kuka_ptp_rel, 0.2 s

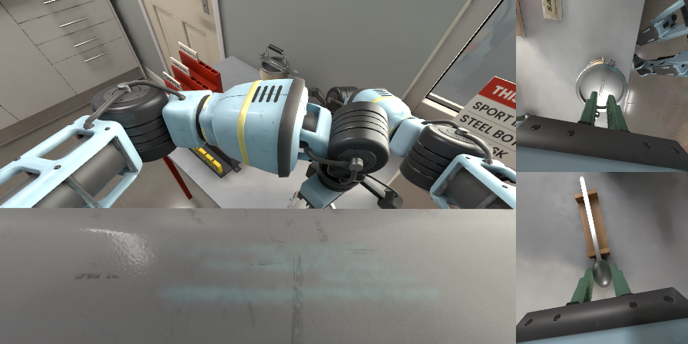R joints 74 16 -81 36 -95 53 -31, 645 -181 25, 26 27 -93, 73 -69 0, 30. L joints 88 -8 -88 99 -101 96 -36, 275 -126 204, 0 0 -100, -61 79 0, 18. Torso joints 511. Base. Camera 91 0 622, 54 0 -84, 0 -100 0

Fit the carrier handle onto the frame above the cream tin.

R: PTP_REL {A1 1.21, A2 2.05, A3 -0.55, A4 4.46, A5 -0.76, A6 1.32, A7 2.85}
R: GRIP(0.9)
L: PTP_REL {A1 -0.05, A2 3.14, A3 1.65, A4 2.15, A5 1.63, A6 0.68, A7 3.37}
